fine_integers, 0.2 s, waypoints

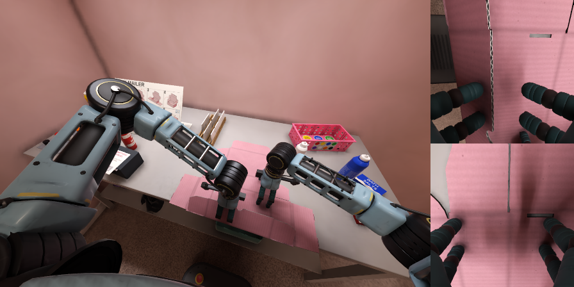R 457 -85 16, 0 0 -100, -100 0 0, 95, tips 19 -55 131, 19 56 131, -19 55 131, -19 -57 131. L 355 43 41, 14 0 -99, 99 0 14, 36, tips 19 26 111, 19 -26 110, -19 -26 110, -19 26 111. Base. Head 17 45. Camera 127 24 571, 68 21 -70, 29 -96 0
45709,-8539,1587,22227,-22172,48,9467,1863,-5489,13141,1857,5598,13125,-1857,5480,13117,-1857,-5686,13090,35487,4339,4100,21458,21499,1545,3620,1856,2620,11063,1857,-2620,11050,-1857,-2622,11047,-1857,2642,11073,0,0,0,2985,7816

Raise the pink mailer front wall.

45556,-8627,446,22241,-22128,86,9433,1862,-5501,13182,1857,5512,13160,-1857,5736,13047,-1857,-5574,13077,33451,4318,4850,21454,21564,1505,3653,1856,2648,11119,1857,-2601,11113,-1857,-2578,11004,-1857,2614,11110,-12,31,2,2960,7816
